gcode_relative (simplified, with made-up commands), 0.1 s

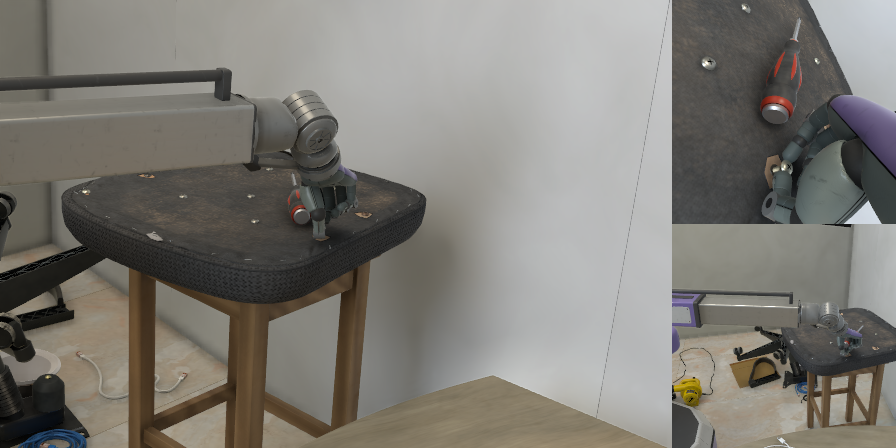R 559 731 204, 18 3 -98, -17 99 0, 0, tips 17 36 104, 19 61 104, 6 36 87, -9 31 78, -18 33 70. Camera 964 -712 783, -24 90 -35, 96 28 7

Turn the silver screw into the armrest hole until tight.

G91 G1 X0.2 Y-0.5 Z-0.3 A-0.1 B0.8 C-4.3 S0.0
M100 (thumb) 0.0 3.0 -1.2
M100 (index) 0.8 -3.5 -2.1
M100 (middle) 0.0 -0.9 -0.9
M100 (ring) 0.0 0.0 -1.0
M100 (little) 0.0 0.0 -2.0
